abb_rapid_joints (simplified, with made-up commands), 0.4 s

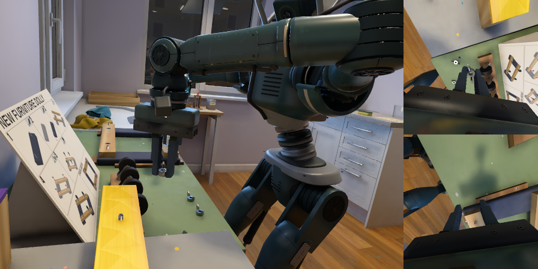R joints 74 49 -85 126 -103 90 -6, 350 -160 112, 1 0 -100, 99 -11 1, 42. L joints 107 53 -111 102 -82 81 -74, 464 267 176, 0 0 -100, 86 -50 0, 17. Torso joints 386. Base. Camera 567 756 370, -32 -92 -23, -95 31 11
T_ROB_R: MoveAbsJ [74.3,48.5,-85.3,126.2,-103.3,90.4,-6.3], v10, fine, tool0;
T_ROB_R: g_MoveTo 42.3;
T_ROB_L: MoveAbsJ [106.6,53.1,-111.3,101.7,-81.8,80.6,-74.2], v10, fine, tool0;
T_ROB_L: g_MoveTo 16.7;
Set_torso [385.7];
Set_base [0.0,0.0,0.0];

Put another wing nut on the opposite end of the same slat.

T_ROB_R: MoveAbsJ [74.1,28.2,-86.1,119.1,-104.6,93.5,9.2], v300, fine, tool0;
T_ROB_L: MoveAbsJ [108.6,44.5,-110.3,80.3,-76.1,85.6,-87.3], v300, fine, tool0;
T_ROB_L: g_MoveTo 11.8;
Set_base [0.1,0.0,0.0];
